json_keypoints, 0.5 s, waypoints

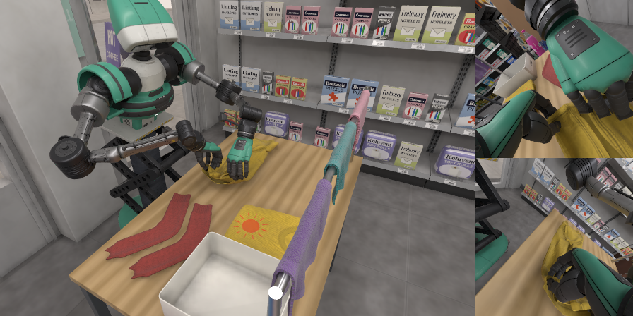R 441 -137 64, 1 0 -100, 4 100 0, 2, tips 16 42 122, 21 57 124, 4 62 124, -12 57 122, -28 59 109. L 563 -136 67, -1 0 -100, -7 100 0, 0, tips 16 -41 123, 21 -56 125, 4 -56 125, -13 -52 121, -27 -54 109. Base. Camera 951 -848 666, -39 74 -55, 89 46 -2
{"right": {"points": [440.1, -137.2, 184.2, 440.5, -148.5, 64.2, 441.4, -126.1, 64.2], "thumb": [16.4, 42.2, 121.7], "index": [21.3, 57.4, 124.0], "middle": [3.9, 61.7, 124.3], "ring": [-12.4, 57.2, 121.7], "little": [-27.9, 59.2, 109.3]}, "left": {"points": [563.6, -136.4, 186.6, 562.2, -126.1, 66.6, 563.7, -146.1, 66.5], "thumb": [16.0, -41.2, 122.8], "index": [20.7, -56.4, 125.0], "middle": [4.5, -56.1, 124.8], "ring": [-12.9, -52.2, 121.4], "little": [-27.4, -54.2, 109.1]}, "base": [0.0, 0.0, 0.000]}

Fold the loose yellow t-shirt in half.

{"right": {"points": [440.5, -126.1, 204.5, 440.8, -136.2, 84.5, 441.6, -116.2, 84.5], "thumb": [16.5, 44.5, 120.9], "index": [21.1, 54.6, 123.0], "middle": [3.9, 60.7, 124.3], "ring": [-12.5, 57.6, 121.7], "little": [-27.8, 59.5, 109.3]}, "left": {"points": [564.5, -125.5, 206.8, 562.9, -115.0, 86.9, 564.4, -135.0, 86.8], "thumb": [15.9, -47.0, 120.6], "index": [20.6, -51.5, 123.1], "middle": [4.2, -54.1, 123.8], "ring": [-12.9, -51.6, 121.4], "little": [-27.3, -54.8, 109.1]}, "base": [-0.2, 0.0, 0.000]}
